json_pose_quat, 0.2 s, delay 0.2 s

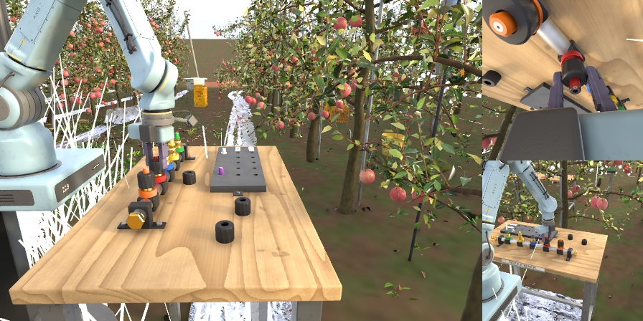R 464 -131 940, 0 0 -100, -87 50 0, 32. Camera 638 -800 1155, 1 95 -30, 100 -1 0
{"arm": {"position": [0.464, -0.131, 0.940], "rotation": [0.000, 0.500, -0.866, 0.000], "gripper": 0.032}}

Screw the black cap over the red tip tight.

{"arm": {"position": [0.455, -0.138, 0.940], "rotation": [0.000, 0.154, -0.988, 0.000], "gripper": 0.022}}
